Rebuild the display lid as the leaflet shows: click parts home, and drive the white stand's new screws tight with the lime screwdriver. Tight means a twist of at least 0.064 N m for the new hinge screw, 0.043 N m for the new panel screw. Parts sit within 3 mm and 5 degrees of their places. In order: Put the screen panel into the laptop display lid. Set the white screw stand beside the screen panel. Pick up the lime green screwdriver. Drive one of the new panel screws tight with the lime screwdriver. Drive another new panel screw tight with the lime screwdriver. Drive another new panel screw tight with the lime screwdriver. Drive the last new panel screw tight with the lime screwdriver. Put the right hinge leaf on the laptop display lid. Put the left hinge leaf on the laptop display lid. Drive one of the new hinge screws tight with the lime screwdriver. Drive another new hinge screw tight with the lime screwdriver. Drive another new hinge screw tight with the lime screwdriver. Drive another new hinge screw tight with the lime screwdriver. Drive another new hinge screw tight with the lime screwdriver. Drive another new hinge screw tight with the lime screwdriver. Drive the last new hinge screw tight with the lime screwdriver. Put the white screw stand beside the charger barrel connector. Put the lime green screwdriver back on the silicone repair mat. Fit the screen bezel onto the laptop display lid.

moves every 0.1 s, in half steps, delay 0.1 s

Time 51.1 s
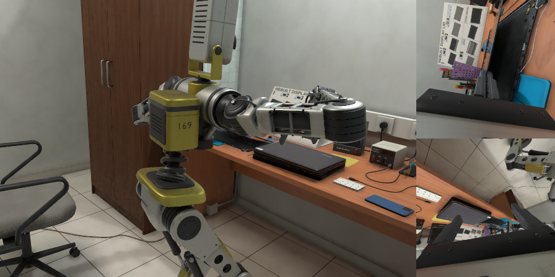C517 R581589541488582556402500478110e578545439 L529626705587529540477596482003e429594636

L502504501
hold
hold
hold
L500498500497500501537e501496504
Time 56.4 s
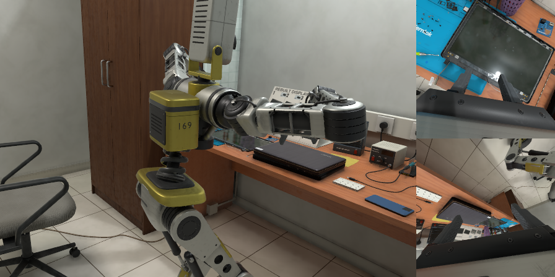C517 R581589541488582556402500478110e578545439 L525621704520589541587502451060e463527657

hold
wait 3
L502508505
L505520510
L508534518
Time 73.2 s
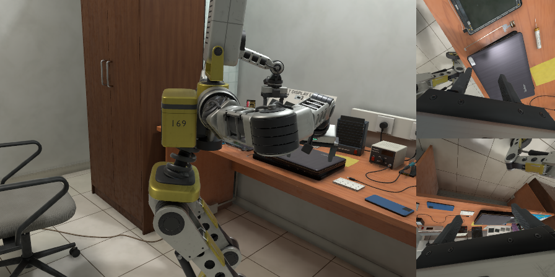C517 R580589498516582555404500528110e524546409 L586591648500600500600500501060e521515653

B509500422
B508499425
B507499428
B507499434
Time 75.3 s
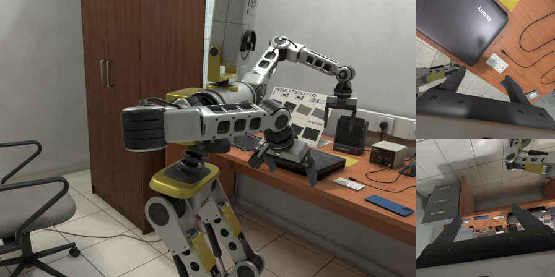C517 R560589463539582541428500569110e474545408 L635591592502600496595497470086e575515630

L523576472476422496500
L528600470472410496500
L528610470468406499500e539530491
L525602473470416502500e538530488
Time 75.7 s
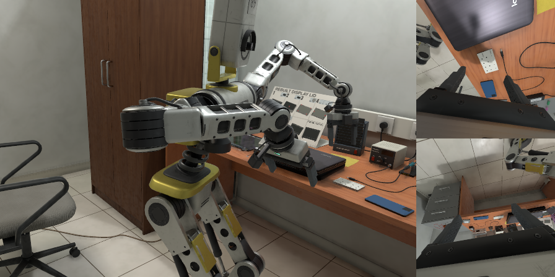C517 R560589463539582541428500569110e474545408 L641611586511597480594496534086e582520629

L521584478473432503500e536530490
L516556485480452501500
L510534491487470502500
L504516495
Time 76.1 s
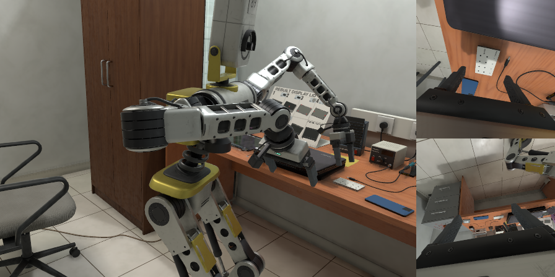C517 R560589463539582541428500569110e474545408 L644624582518594471574506567086e588525627

L501504498498496499500
hold
L500500500
hold
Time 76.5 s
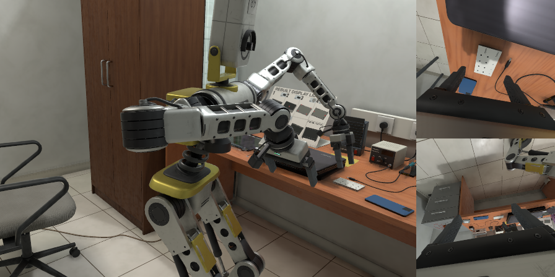C517 R560589463539582541428500569110e474545408 L644625582519594471573506568086e588526627

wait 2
L501508498501502498500
L502518494503502499500
L505532491503502497500
L509544488503502497500
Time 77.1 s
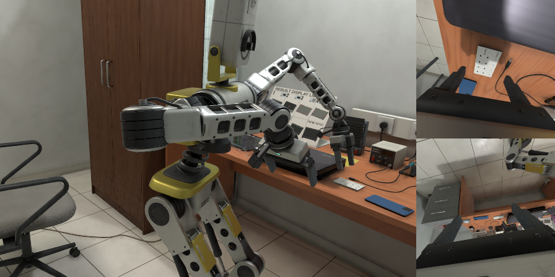C517 R560589463539582541428500569110e474545408 L645627581520594472574505567086e591527625

L510554484
L512556483501500498500
L509546486
L507532492
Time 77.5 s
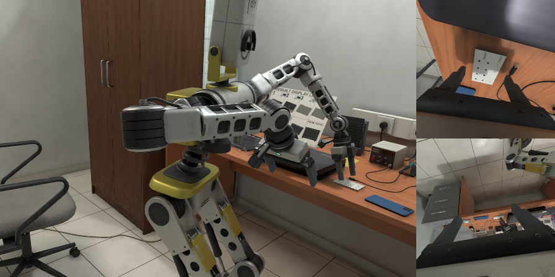C517 R560589463539582541428500569110e474545408 L647639578521594473574503567086e598532619

L506518496
L503510497
hold
hold
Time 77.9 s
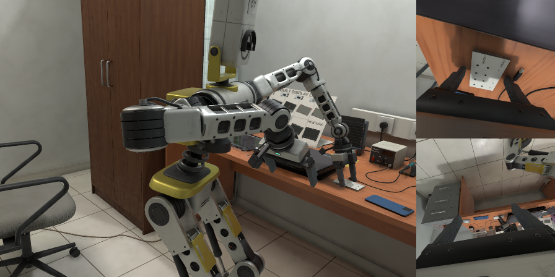C517 R560589463539582541428500569110e474545408 L648642577521594473574503567086e600534618

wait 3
L499502502
hold
hold
L500502500502500501493
hold
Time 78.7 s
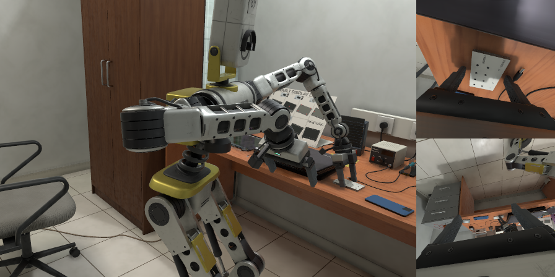C517 R560589463539582541428500569110e474545408 L648642577521594474574502567079e600534618

L498502499500500500493
hold
L500502500499500502493
hold
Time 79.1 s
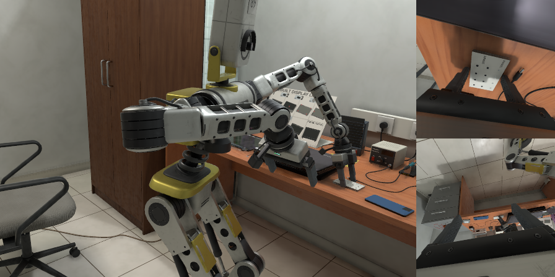C517 R560589463539582541428500569110e474545408 L648642577521594474574502567065e600534617

L501502498499500502493
hold
L498502499
hold
L498502499500500500493
hold
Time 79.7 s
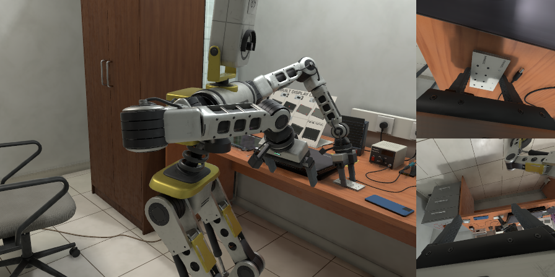C517 R560589463539582541428500569110e474545408 L648642577521594474574502567063e600534617

hold
hold
L500498500
L500492500
L503478499
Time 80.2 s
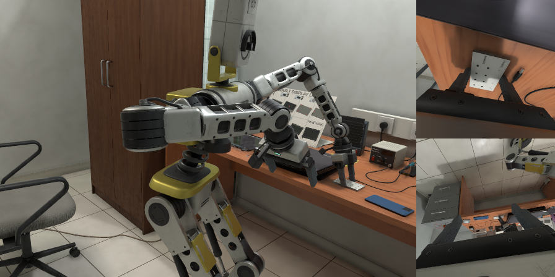C517 R560589463539582541428500569110e474545408 L647642577521594474574502567063e599534617

L503464499
L500456500
L500454500
L500462500
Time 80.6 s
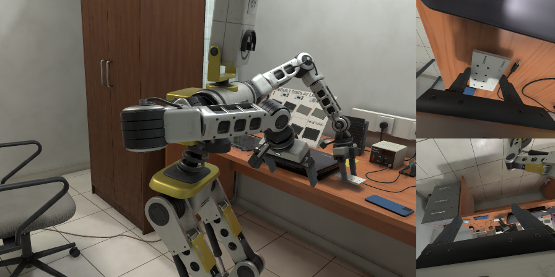C517 R560589463539582541428500569110e474545408 L648633577521594474574502567063e596529619

L500476500
L500490500
hold
hold
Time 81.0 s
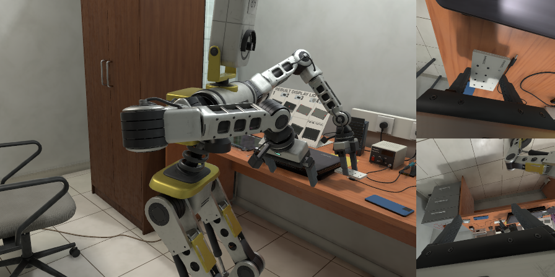C517 R560589463539582541428500569110e474545408 L648630577521594474574502567063e594527620

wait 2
L500482500
L500462500
L500434500
L500416500
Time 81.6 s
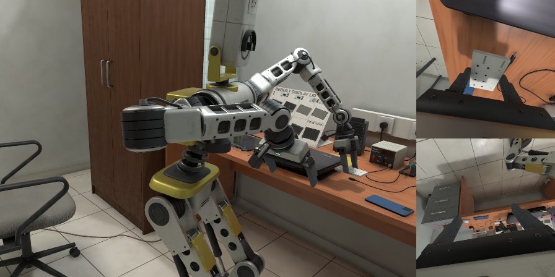C517 R560589463539582541428500569110e474545408 L648625577521594474574502567063e591523622

L500424500
L500448500
L500476500
hold
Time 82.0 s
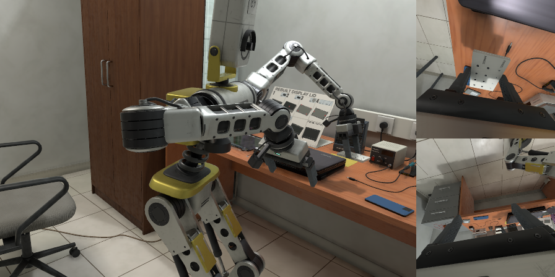C517 R560589463539582541428500569110e474545408 L648611577521594474574502567063e586519624

hold
B499500501
B492500506
L500498500 B480500516
L497496501498500499500 B466499528
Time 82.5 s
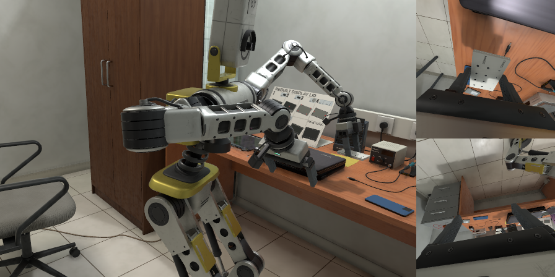C517 R559590464539582542427500568110e473545409 L646611580521594474574502568063e580519627

R497498503 L497496503 B454498537
B445498544
L497498501 B440498548
B439497549
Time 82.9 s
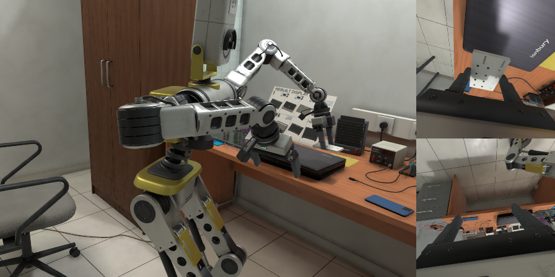C517 R548589479533582546419500559110e469545415 L620610604524594476565503576063e547519645

R500500500 B442497546
B449498541
B459499534
B471499524
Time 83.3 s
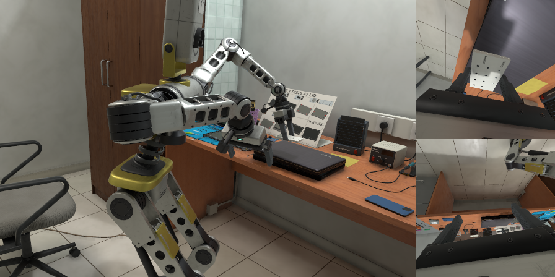C517 R532589495527582550412500548110e463545420 L587610628527594479555503584063e512519659

B485500512
L503502497
R503502499 L505502498
R501500498
